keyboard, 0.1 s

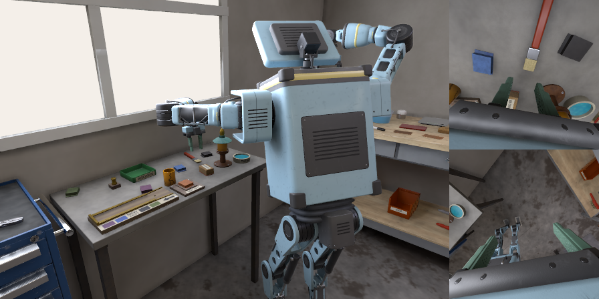R 526 168 1506, 0 100 0, 97 0 26, 110. L -162 493 1412, 9 99 -11, 83 -1 56, 44. Base. Camera 584, -1 34 94, 100 3 0

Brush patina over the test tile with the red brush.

L> a8 f3 w17 k1
